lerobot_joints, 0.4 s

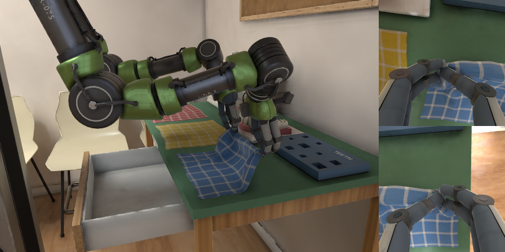R joints 14 13 93 43 -103 82, 573 -265 867, 21 0 -98, 1 -100 0, 0, tips 0 -7 142, 12 6 144, -12 6 145. L joints -25 18 85 32 -76 111, 577 -62 863, 20 0 -98, 1 -100 0, 0, tips 0 5 142, 12 -6 144, -12 -7 144. Torso joints 642. Base. Camera 208 -864 1147, 26 92 -30, 96 -28 -4
{"right_j1.pos": 14.5, "right_j2.pos": 12.9, "right_j3.pos": 93.5, "right_j4.pos": 42.8, "right_j5.pos": -102.7, "right_j6.pos": 81.9, "right_grip.pos": 0, "right_thumb_x.pos": 0.0, "right_thumb_y.pos": -6.7, "right_thumb_z.pos": 141.9, "right_index_x.pos": 11.5, "right_index_y.pos": 6.0, "right_index_z.pos": 144.5, "right_middle_x.pos": -11.5, "right_middle_y.pos": 5.5, "right_middle_z.pos": 144.5, "left_j1.pos": -25.2, "left_j2.pos": 18.4, "left_j3.pos": 85.0, "left_j4.pos": 32.0, "left_j5.pos": -76.4, "left_j6.pos": 111.4, "left_grip.pos": 0, "left_thumb_x.pos": 0.0, "left_thumb_y.pos": 5.4, "left_thumb_z.pos": 141.6, "left_index_x.pos": 11.5, "left_index_y.pos": -6.5, "left_index_z.pos": 144.4, "left_middle_x.pos": -11.5, "left_middle_y.pos": -7.1, "left_middle_z.pos": 143.9, "t1.pos": 642.4, "forward.pos": 0.0, "left.pos": 0.0, "turn_left.pos": 0.0}

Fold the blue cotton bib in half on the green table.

{"right_j1.pos": 16.0, "right_j2.pos": 6.2, "right_j3.pos": 103.4, "right_j4.pos": 44.3, "right_j5.pos": -102.9, "right_j6.pos": 80.6, "right_grip.pos": 0, "right_thumb_x.pos": 0.0, "right_thumb_y.pos": 7.3, "right_thumb_z.pos": 134.7, "right_index_x.pos": 11.5, "right_index_y.pos": -5.5, "right_index_z.pos": 139.2, "right_middle_x.pos": -11.5, "right_middle_y.pos": -6.0, "right_middle_z.pos": 139.3, "left_j1.pos": -27.6, "left_j2.pos": 11.6, "left_j3.pos": 96.2, "left_j4.pos": 28.8, "left_j5.pos": -76.1, "left_j6.pos": 113.4, "left_grip.pos": 0, "left_thumb_x.pos": 0.0, "left_thumb_y.pos": -7.6, "left_thumb_z.pos": 134.6, "left_index_x.pos": 11.5, "left_index_y.pos": 5.0, "left_index_z.pos": 139.3, "left_middle_x.pos": -11.5, "left_middle_y.pos": 3.0, "left_middle_z.pos": 139.0, "t1.pos": 642.4, "forward.pos": 0.1, "left.pos": 0.0, "turn_left.pos": 0.0}
